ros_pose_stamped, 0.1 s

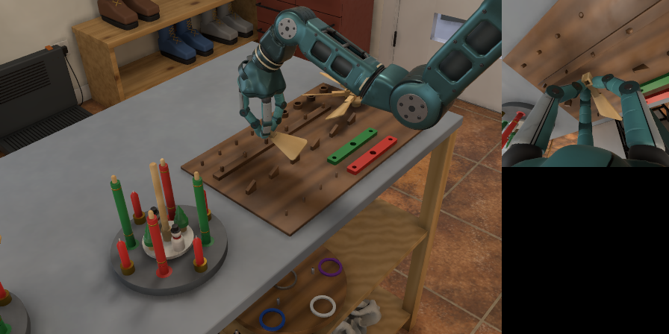R 513 213 81, -4 3 -100, -75 -66 1, 5, tips 0 -5 153, 17 10 151, -5 3 153. Base. Camera -298 685 690, 70 -38 -60, -51 -86 -5
pose: {position: {x: 0.5127, y: 0.2126, z: 0.0806}, orientation: {x: -0.910, y: 0.414, z: 0.025, w: 0.006}}
gripper: {position: 0.0045}
thumb: {thumb_x: 0.0000, thumb_y: -0.0055, thumb_z: 0.1530}
index: {index_x: 0.0174, index_y: 0.0101, index_z: 0.1507}
middle: {middle_x: -0.0053, middle_y: 0.0030, middle_z: 0.1528}
base: {forward: 0.0000, left: 0.0000, turn_left: 0.000}

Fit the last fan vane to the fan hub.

pose: {position: {x: 0.5197, y: 0.1592, z: 0.0866}, orientation: {x: -0.900, y: 0.434, z: 0.037, w: 0.002}}
gripper: {position: 0.0285}
thumb: {thumb_x: 0.0000, thumb_y: 0.0230, thumb_z: 0.1334}
index: {index_x: -0.0110, index_y: -0.0066, index_z: 0.1311}
middle: {middle_x: 0.0279, middle_y: -0.0155, middle_z: 0.1225}
